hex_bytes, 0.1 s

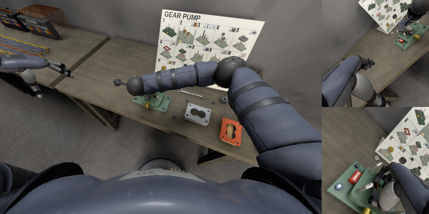R -64 501 393, 5 100 4, 28 -5 96, 6, tips 18 32 106, 19 61 108, 7 45 62, -10 42 56, -22 42 51. L -391 313 291, 0 100 0, -52 0 -86, 96, tips 15 12 123, 21 -106 124, 4 -106 125, -13 -107 122, -28 -104 102. Base. Head 1 58. Camera 1406, 0 85 52, 100 0 0

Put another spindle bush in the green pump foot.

7F57F5828800800800FFF800800800800800800800800800800800800800800800800800800800800800000800800800800800800800800800800800800800800800800800800800800
